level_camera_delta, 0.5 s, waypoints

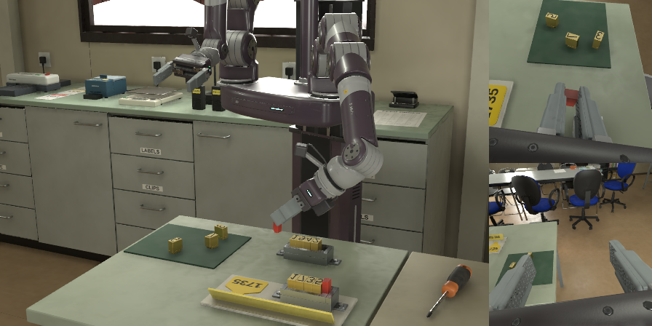R -191 252 1741, -46 29 -84, -89 -12 44, 94. L 71 481 1322, -70 65 30, 48 11 87, 17. Base. Camera 578, 0 26 96, 100 1 0

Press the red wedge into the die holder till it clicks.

R500500500 L592508494493495503483 B500500500
